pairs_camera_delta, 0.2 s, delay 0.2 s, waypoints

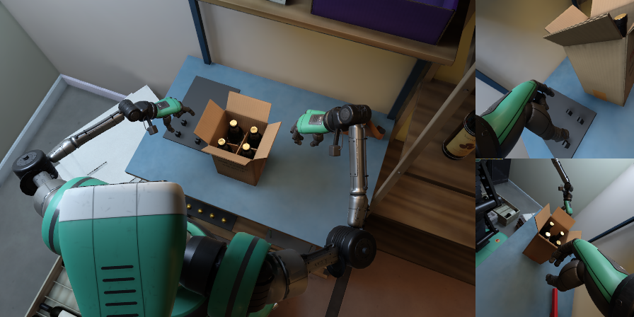R 205 -51 1192, 8 40 91, -93 -31 21, 23, tips 15 28 125, 24 65 126, 7 66 126, -10 40 66, -22 39 59. L -202 -134 1452, 28 39 88, -77 63 -3, 54, tips 15 0 124, 15 -95 126, 7 -44 74, -9 -40 66, -21 -39 60. Base. Camera 1448, -8 -39 -92

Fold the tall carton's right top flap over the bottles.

R: position x=-2 y=+1 z=+5 grip=+1 thumb thumb_x=+0 thumb_y=+0 thumb_z=+0 index index_x=+0 index_y=+1 index_z=-1 middle middle_x=-1 middle_y=+0 middle_z=+0 ring ring_x=+0 ring_y=+0 ring_z=-1 little little_x=+0 little_y=+0 little_z=+0 | L: position x=-14 y=+6 z=-27 rotation rx=+3.4 ry=+2.4 rz=+8.5 grip=-1 thumb thumb_x=+1 thumb_y=+0 thumb_z=+0 index index_x=+0 index_y=+0 index_z=+0 middle middle_x=+0 middle_y=+0 middle_z=+0 ring ring_x=+0 ring_y=+0 ring_z=+0 little little_x=+0 little_y=+0 little_z=+0 | base forward=+0 left=+0 turn_left=+0.0
